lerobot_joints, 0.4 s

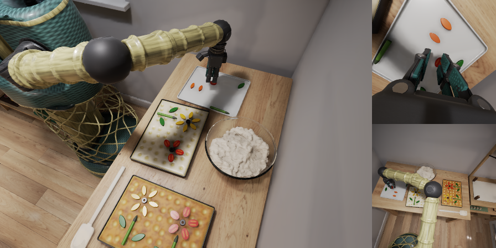R joints 115 15 61 89 -60 -73 50, 762 62 77, -8 -2 -100, -20 98 0, 27. Torso joints 566. Camera 836 -698 802, -15 54 -83, 98 22 -4
{"j1.pos": 115.2, "j2.pos": 15.0, "j3.pos": 60.7, "j4.pos": 88.7, "j5.pos": -59.9, "j6.pos": -73.4, "j7.pos": 50.2, "grip.pos": 24, "t1.pos": 565.6}

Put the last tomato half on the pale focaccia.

{"j1.pos": 114.8, "j2.pos": 12.9, "j3.pos": 60.6, "j4.pos": 86.4, "j5.pos": -58.7, "j6.pos": -73.4, "j7.pos": 52.5, "grip.pos": 24, "t1.pos": 565.3}
